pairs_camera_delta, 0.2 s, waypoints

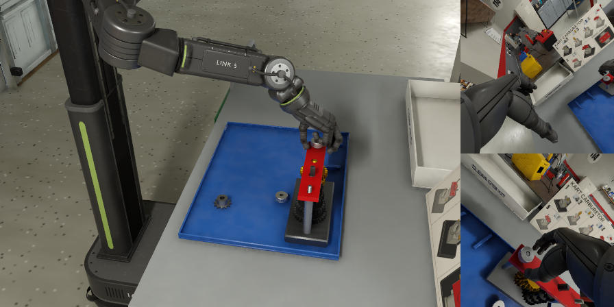R 191 -17 1131, 4 82 58, 98 8 -18, 37, tips 13 14 104, 20 64 105, 5 64 106, -8 34 56, -18 33 51. L 135 -446 1158, 4 81 58, -98 -10 20, 81, tips 13 10 103, 18 -89 104, 3 -90 105, -11 -90 102, -24 -88 86. Base. Camera 797, -4 -82 -58

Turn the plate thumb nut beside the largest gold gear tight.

R: position x=+0 y=-7 z=+10 rotation rx=-0.2 ry=-5.3 rz=-3.7 grip=+1 thumb thumb_x=+1 thumb_y=+0 thumb_z=+0 index index_x=-1 index_y=+0 index_z=+0 middle middle_x=+0 middle_y=-1 middle_z=-1 ring ring_x=+0 ring_y=+0 ring_z=+0 little little_x=+0 little_y=-1 little_z=+0 | L: position x=+0 y=+0 z=+0 | base forward=+0 left=+0 turn_left=+0.0
